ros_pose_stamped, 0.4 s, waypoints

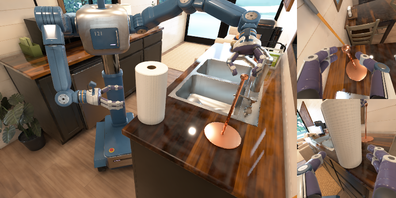R 551 47 149, 0 99 -10, 99 -1 -12, 103, tips 0 -61 145, 12 60 147, -12 59 147. L 730 504 314, 72 -42 -55, -64 -71 -29, 44, tips 0 31 146, 12 -30 147, -12 -31 147. Camera 1183 53 571, -80 16 -58, 20 98 0
right_pose: {position: {x: 0.5508, y: 0.0474, z: 0.1490}, orientation: {x: -0.556, y: -0.492, z: -0.445, w: 0.501}}
right_gripper: {position: 0.1033}
right_thumb: {thumb_x: 0.0000, thumb_y: -0.0609, thumb_z: 0.1452}
right_index: {index_x: 0.0115, index_y: 0.0596, index_z: 0.1466}
right_middle: {middle_x: -0.0115, middle_y: 0.0595, middle_z: 0.1467}
left_pose: {position: {x: 0.7305, y: 0.5037, z: 0.3140}, orientation: {x: 0.795, y: -0.377, z: 0.474, w: 0.040}}
left_gripper: {position: 0.0442}
left_thumb: {thumb_x: 0.0000, thumb_y: 0.0311, thumb_z: 0.1457}
left_index: {index_x: 0.0115, index_y: -0.0298, index_z: 0.1467}
left_middle: {middle_x: -0.0115, middle_y: -0.0306, middle_z: 0.1469}

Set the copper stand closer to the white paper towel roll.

right_pose: {position: {x: 0.5510, y: 0.0471, z: 0.1491}, orientation: {x: -0.556, y: -0.492, z: -0.445, w: 0.501}}
right_gripper: {position: 0.1038}
right_thumb: {thumb_x: 0.0000, thumb_y: -0.0611, thumb_z: 0.1452}
right_index: {index_x: 0.0115, index_y: 0.0593, index_z: 0.1462}
right_middle: {middle_x: -0.0115, middle_y: 0.0602, middle_z: 0.1463}
left_pose: {position: {x: 0.7471, y: 0.4930, z: 0.3026}, orientation: {x: 0.796, y: -0.376, z: 0.472, w: 0.043}}
left_gripper: {position: 0.0163}
left_thumb: {thumb_x: 0.0000, thumb_y: 0.0175, thumb_z: 0.1457}
left_index: {index_x: 0.0115, index_y: -0.0169, index_z: 0.1468}
left_middle: {middle_x: -0.0115, middle_y: -0.0164, middle_z: 0.1470}
